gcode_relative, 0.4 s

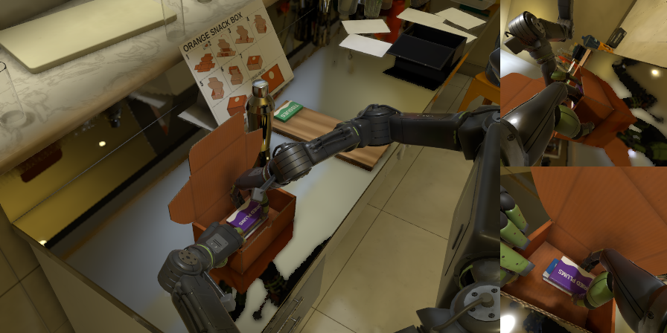R 534 -72 63, -1 0 -100, 98 -22 -1, 53, tips 15 12 125, 24 80 126, 6 79 126, -10 42 56, -22 42 51. L 527 67 55, 22 -41 -89, 32 89 -33, 33, tips 15 -23 125, 24 -71 126, 6 -71 125, -10 -40 67, -21 -39 60. Base. Camera 198 632 911, 32 -67 -67, -91 -42 -1

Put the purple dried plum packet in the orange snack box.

T1 G91 G1 X2.3 Y0.1 Z-16.4 A0.1 B-0.3 C0.0 S38.0
